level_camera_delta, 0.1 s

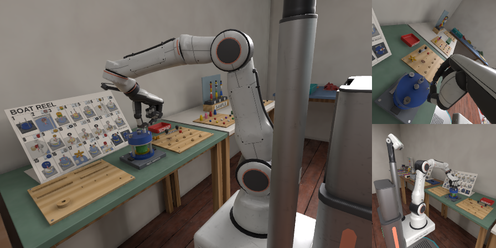R -189 275 872, 2 100 4, 55 -4 83, 4, tips 25 49 154, 26 83 156, 9 64 90, -14 60 80, -31 59 72. Base. Camera 426, -2 30 95, 100 8 0

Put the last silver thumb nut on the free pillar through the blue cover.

R498517495499500500496t501505498i501496498m500499500r500500500l501500500 B500500500
